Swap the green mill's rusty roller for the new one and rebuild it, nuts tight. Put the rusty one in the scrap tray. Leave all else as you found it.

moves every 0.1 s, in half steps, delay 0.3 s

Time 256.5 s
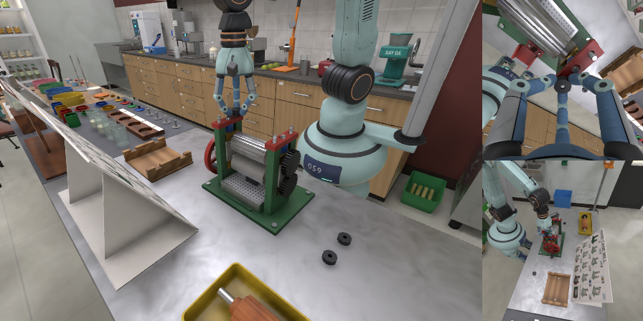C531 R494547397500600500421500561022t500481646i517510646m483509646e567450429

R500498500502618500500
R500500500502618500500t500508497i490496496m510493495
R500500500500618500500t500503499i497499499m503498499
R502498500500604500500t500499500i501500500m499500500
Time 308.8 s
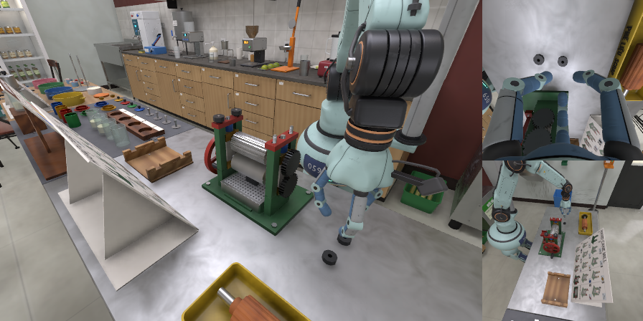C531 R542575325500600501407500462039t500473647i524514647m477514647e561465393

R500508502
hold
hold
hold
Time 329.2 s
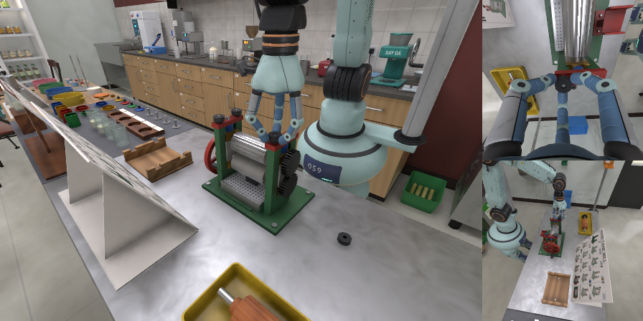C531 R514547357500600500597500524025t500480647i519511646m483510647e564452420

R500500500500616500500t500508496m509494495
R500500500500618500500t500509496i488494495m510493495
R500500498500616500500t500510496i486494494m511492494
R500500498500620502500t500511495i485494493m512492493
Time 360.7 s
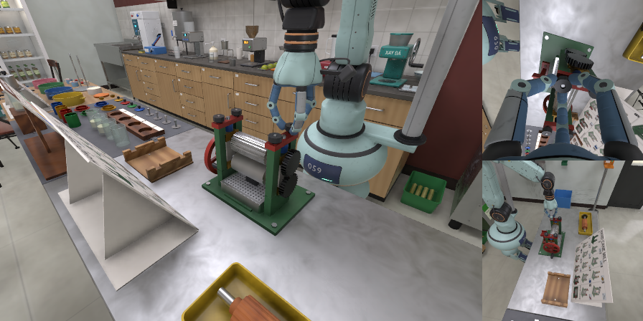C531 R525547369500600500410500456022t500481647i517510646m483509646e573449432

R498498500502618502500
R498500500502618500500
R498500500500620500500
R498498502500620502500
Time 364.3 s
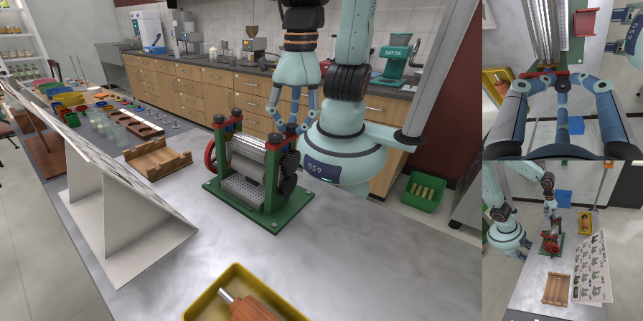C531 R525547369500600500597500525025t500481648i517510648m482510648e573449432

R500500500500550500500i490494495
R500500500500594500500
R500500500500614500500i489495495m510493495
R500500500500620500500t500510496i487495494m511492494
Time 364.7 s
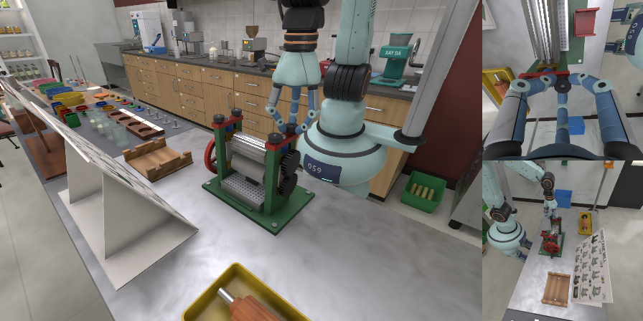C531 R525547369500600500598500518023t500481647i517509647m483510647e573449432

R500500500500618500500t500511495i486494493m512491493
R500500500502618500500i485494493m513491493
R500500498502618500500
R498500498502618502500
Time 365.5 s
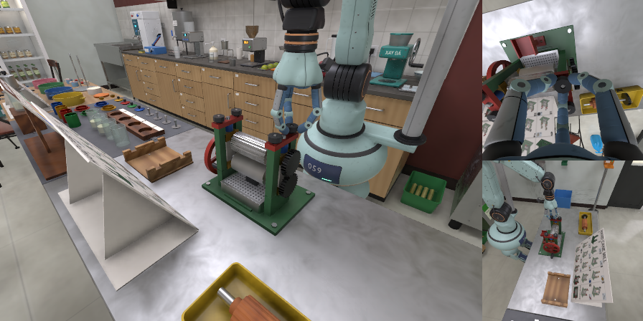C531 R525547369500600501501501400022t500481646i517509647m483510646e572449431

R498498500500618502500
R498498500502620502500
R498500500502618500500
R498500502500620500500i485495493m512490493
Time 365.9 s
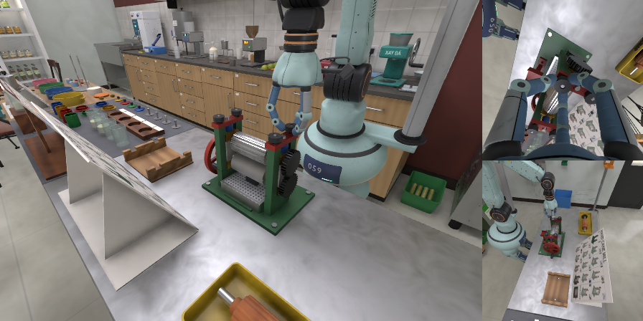C531 R525547369500600500422500438022t500481646i517509647m483510646e573449431

R498498502500618502500
R500498502500618500500
R500500502500618500500
R500500502502616500500
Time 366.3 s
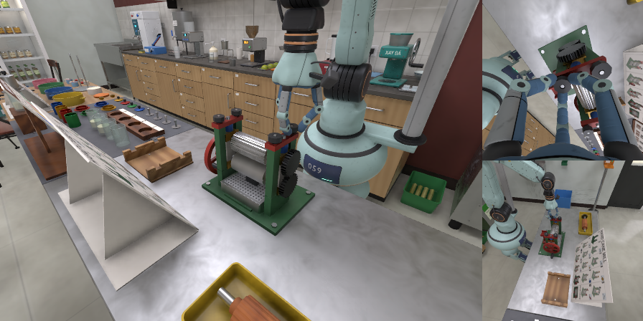C531 R525547368500600500403500523022t500481646i517509647m483509646e572449431

R500498502502618500500
R500498502502620502500t500508497i489496495m510493495
R500498500502618502500t500503499i496499499m504498499
R502500500500602500500t500499500i501501500m499501500
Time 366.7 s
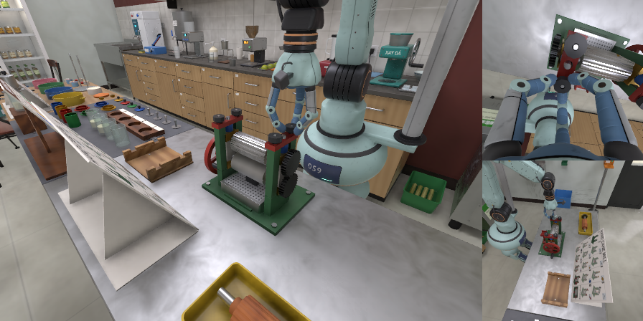C531 R525547368500600500457500590022t500481646i516509646m483509646e572449431

R502500500500518500500t500497500i503502500m497501500
R500500500500430500500t500495500i504502500m496502500
R500500500500388500500t500495500i504503500m496502500
R500500500500382500500m498502500
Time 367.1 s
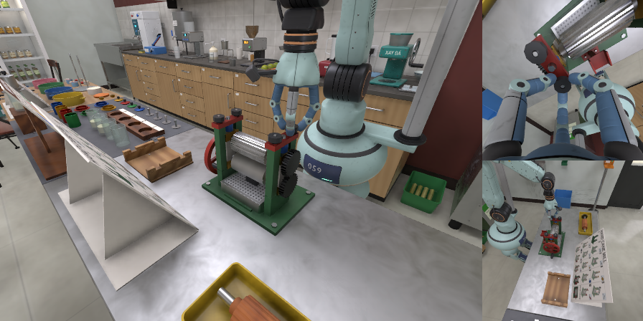C531 R525547369500600500530500595025t500480647i518510647m482510647e573449431

R500500500498382498500t500499500
R500500500498380498500
R500500500500380500500
R500500500500380500500
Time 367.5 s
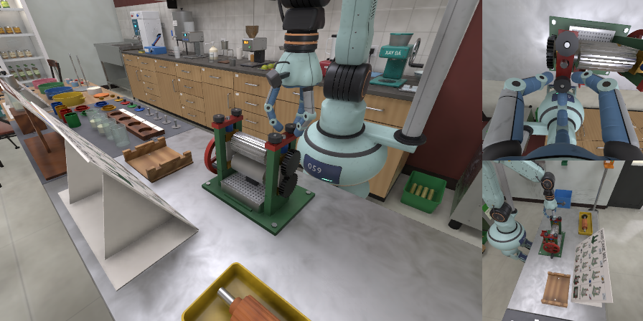C531 R525547369500600500452500588035t500474647i522512647m478512647e573449431

R500500500500382498500
R500500500500380498500
R500500500498382500500
R500500500498382500500
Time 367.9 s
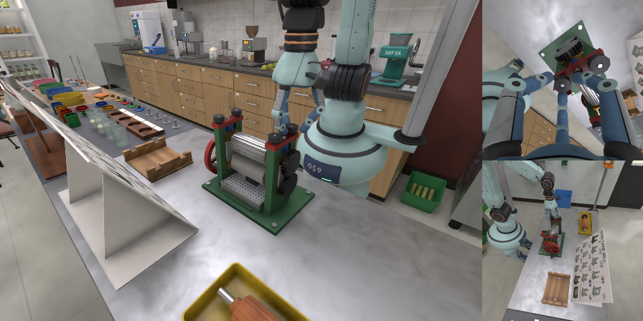C531 R525547369500600500401500516034t500474647i521513646m478513647e573449432

R500500500500384498500
R500500500500382498500
R498500500500382500500
R500500500500384500500
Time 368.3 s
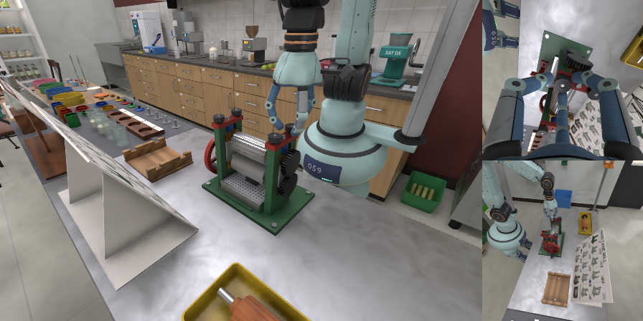C531 R525547369500600500426500433035t500474647i522513647m478513647e573449432

R500500500500382500500
R500500500498380500500
R500500500498382498500
R500500500500380500500
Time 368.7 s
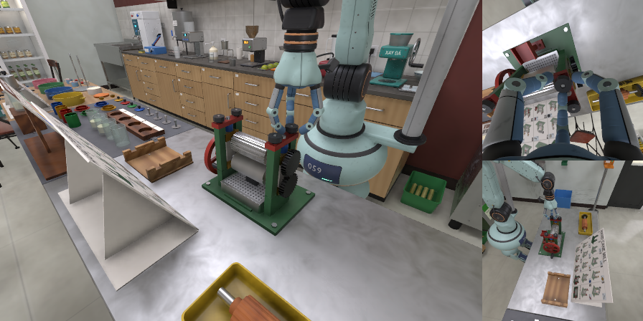C531 R525547369500600500506500400035t500474647i522513647m478512647e573449431

R500500498500382500500
R500500500500382500500t500506500i495497500m505498500
R500500500500382500500
R500500500500392500500t500506500i495497500m505497500
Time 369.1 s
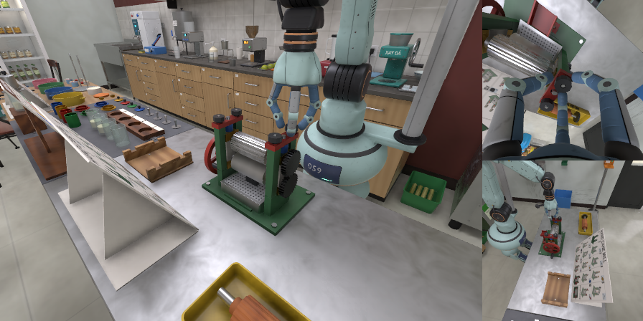C531 R525547369500600500582500443035t500474647i522513647m478512647e573449432

R500500500500432500500t500506500i495497500m505497500
Rt500502499i497498499m504498499
Rt500506497i493495496m509496496
Rt500508496i490493494m512495494
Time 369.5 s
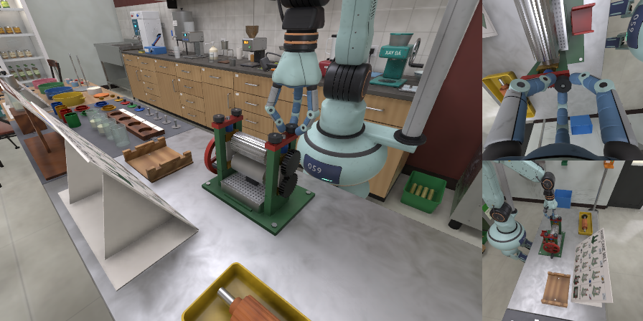C531 R525547369500600500598500521026t500480647i518511647m481510647e573449431

R500500500500508500500t500508496m512495494
R500498500500550500500
R500498500500594500500
R500500502500614500500i489494495
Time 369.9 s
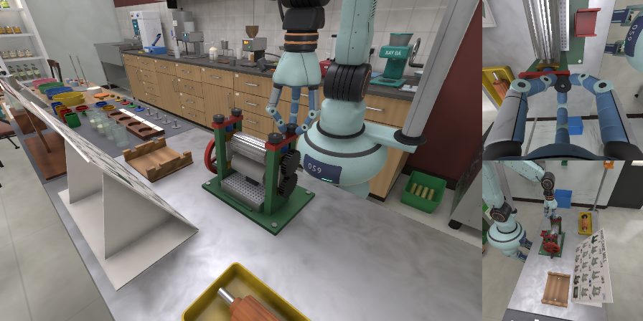C531 R525547369500600500597500525023t500481647i517510647m482510647e573449431

R500498502500620500500t500509496i487494494m512493494
R500498502502620500500t500510496i486493493m513492493
R500498500502618500500t500511495m514492492
R500498500500618502500
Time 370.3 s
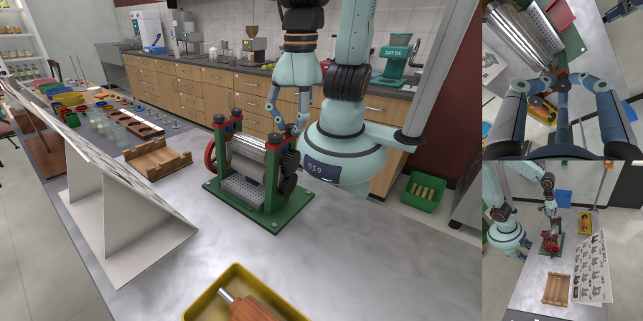C531 R525547368500600500590500457023t500481646i518509647m483510647e573449431

R500498500500618502500i485493493
R502498500500620500500m513492493
R500498500500618500500
R500498500500620500500
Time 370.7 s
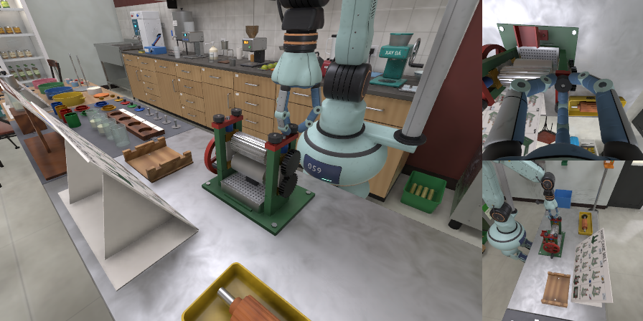C531 R525547369500600500522500403023t500481646i518509647m484510646e573449431

R500498500502618500500
R500498500502620500500
R500498498500618502500
R500498500500620502500
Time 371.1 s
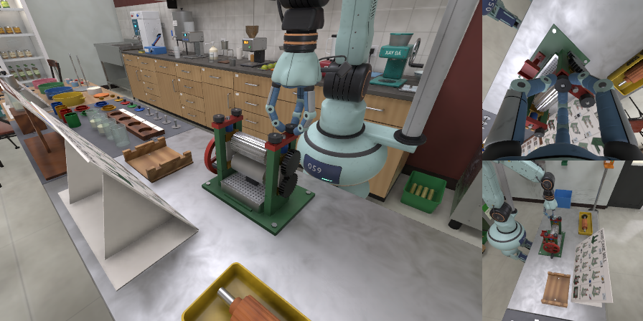C531 R525547369500600500438500422023t500481646i517509647m484510646e573449432

R500498500500618500500
R500498498500618500500
R498498500502618500500
R498498500502618500500
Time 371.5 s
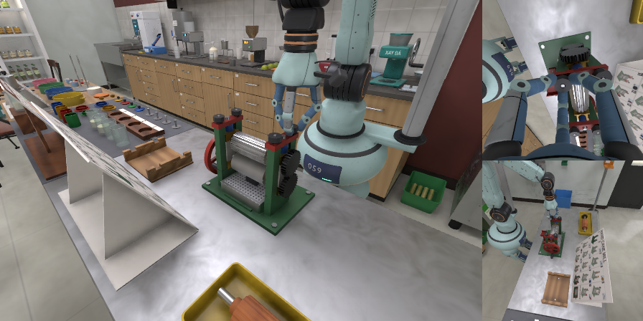C531 R525547369500600500400500500023t500481646i517509647m483510646e573449432

R498498500502618502500
R500498500500618502500
R500498500500618502500t500508497i489495495m510494495
R498498500502620500500t500503499i496498498m504498498
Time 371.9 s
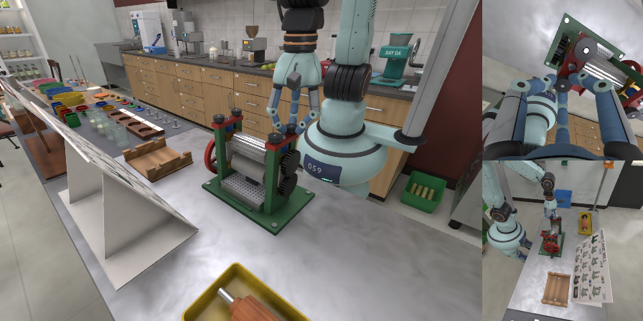C531 R525547369500600500438500578023t500481646i517509646m483510647e572449431

R498498500502612500500t500499500i501500500m499501500
R500498500500568500500t500497500i503502500m498502500
R500500502500524500500t500495500i504502500m496502500
Rt500495500i504503500
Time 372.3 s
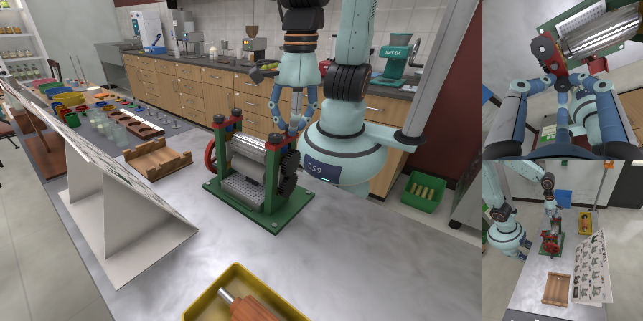C531 R525547368500600500522500598024t500481647i517510647m482510647e572449431

R500500500
R500500498500490500500i501501500
R500500500500452500500t500498500
R500500500500408500500
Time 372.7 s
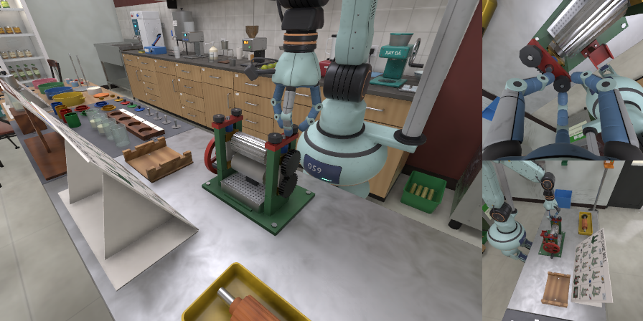C531 R525547369500600500541500591033t500476646i521512647m479513647e572449431

R500500500498388500500
R500500500498386500500
R500500500500386500500
R500500500500386498500t500501500
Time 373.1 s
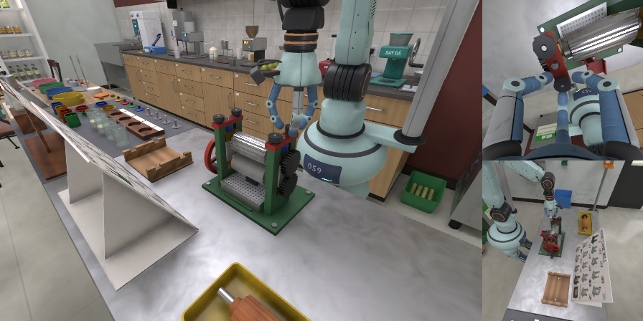C531 R525547369500600500495500600036t500474647i522513647m478513647e572449431

R500500500500386498500
R500500500498384500500
R500500500498384500500
R500500500500386498500
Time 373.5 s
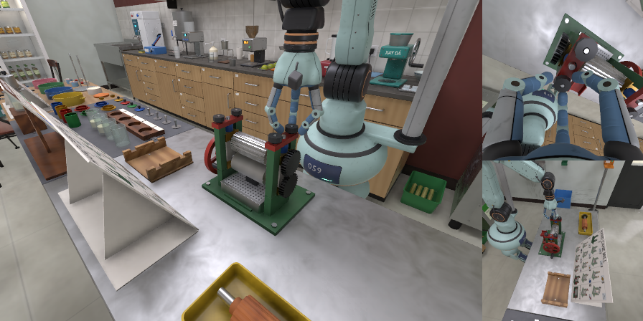C531 R525547369500600500421500562035t500474646i522513647m478513647e573449431

R500500500500386498500
R500500500500386500500
R500500500500386500500
R500500500500384500500
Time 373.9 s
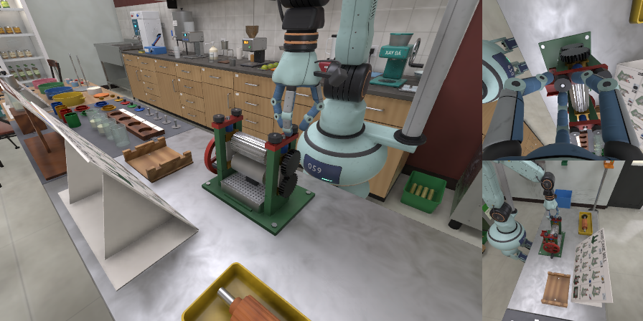C531 R525547369500600500402500479035t500475646i522512647m478513647e573449432

R500500500498384498500
R500500500500386498500
R498500500500388500500
R500500500500384500500
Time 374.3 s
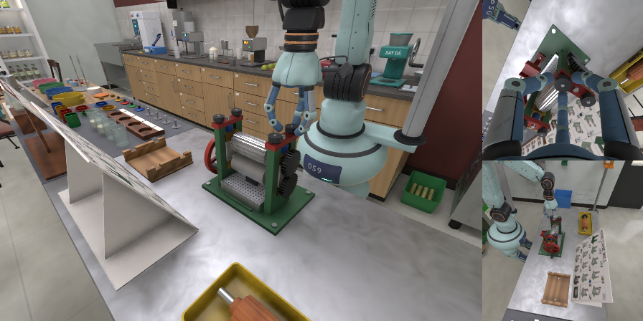C531 R525547369500600500454500411035t500475646i522512647m478513647e573449432

R500500500498384500500
R500500498498386498500m500501500
R500500500500386500500
R500500500500386500500
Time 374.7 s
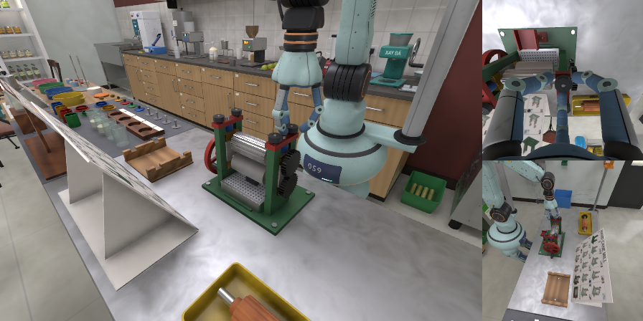C531 R525547369500600500537500407034t500475646i522512647m478512647e573449432

R500500500500386500500
R500500500500384500500t500505500i496498500m505497500
R500500500500384500500
R500500500498394500500t500505500i496497500
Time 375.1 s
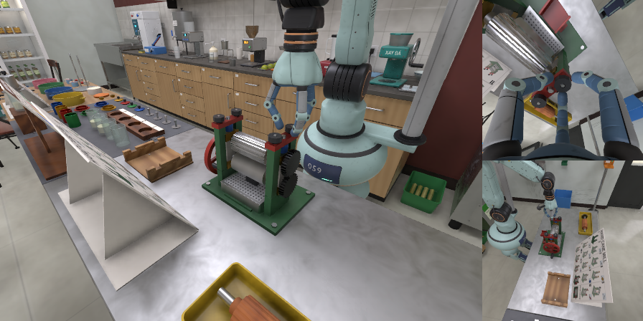C531 R525547369500600500595500468034t500475646i522512647m478513647e573449432

R500500500498434500500t500505500i496497500m505497500
R500500500500476500500t500499500i498499500m501500500
Rt500507497i490494495m512495495
Rt500515492i481488488m521490487
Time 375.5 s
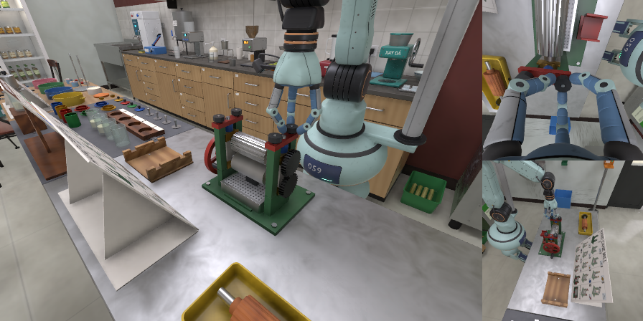C531 R525547368500600500589500546026t500480647i518511647m481510647e573449432

R500500502500508500500m521490488
R500498502500548500500
R500498502500592500500t500514493i481489488m521491488
R500498502502612500500t500516492i478488487m523489487
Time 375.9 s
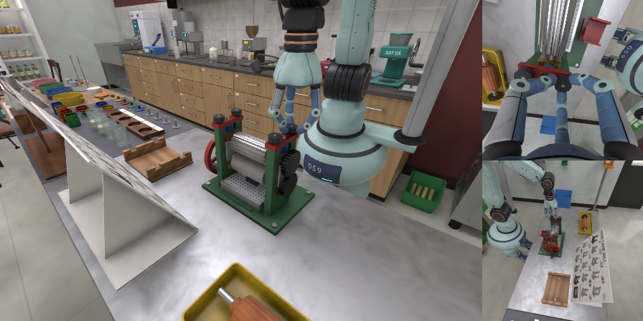C531 R525547368500600500587500549022t500482646i517510646m483508646e573449431

R500498502502614500500t500518490i475487484m525487484
R500498502500614500500t500519490i475486483m526487483
R500498502500614500500
R502498500502616500500
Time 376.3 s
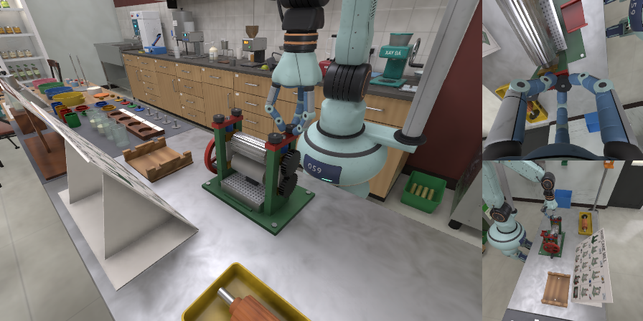C531 R525547368500600500599500484021t500482646i517509646m483508646e573449431

R502498500502616500500
R500498500500614502500
R500498500500614502500
R502498500500616500500
